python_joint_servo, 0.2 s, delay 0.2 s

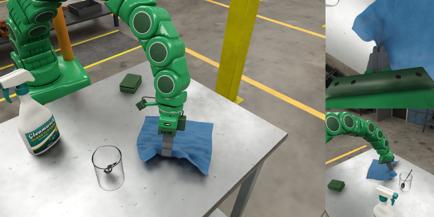R joints -11 15 -13 18 -1 18 -17, 736 227 33, 26 -23 -94, -70 62 -34, 3. Camera 1151 -48 618, -65 40 -64, 53 85 1
arm.servo_j([-0.199, 0.254, -0.227, 0.316, -0.014, 0.319, -0.300])
arm.gripper.move(0.003)

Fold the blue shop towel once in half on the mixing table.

arm.servo_j([-0.226, 0.216, -0.447, 0.356, -0.080, 0.282, 0.056])
arm.gripper.move(0.002)
